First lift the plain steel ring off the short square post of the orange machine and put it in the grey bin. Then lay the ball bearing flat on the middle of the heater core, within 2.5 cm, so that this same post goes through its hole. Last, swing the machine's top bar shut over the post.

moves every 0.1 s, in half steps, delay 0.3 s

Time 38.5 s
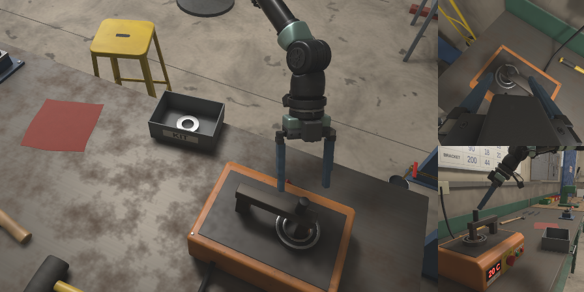C553 R548648337506582443401500489080e516581441

R500480500e498506500
hold
hold
hold
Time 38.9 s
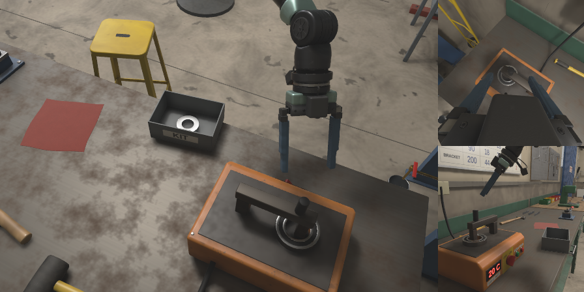C553 R548636339506582443401500489080e515580445

hold
hold
hold
hold
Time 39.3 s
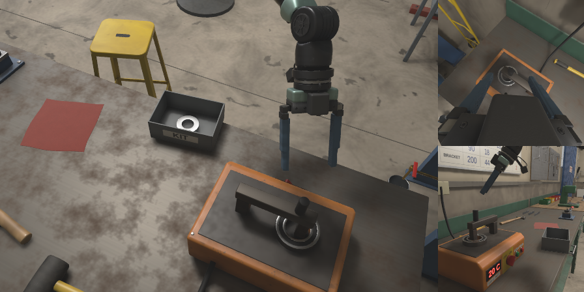C553 R548636339506582443401500489080e515580445

hold
hold
hold
hold
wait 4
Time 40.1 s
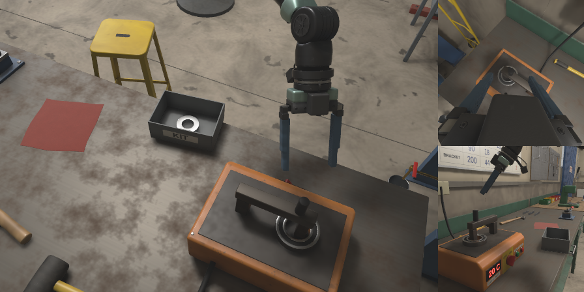C553 R548636339506582443401500489080e515580445

hold
hold
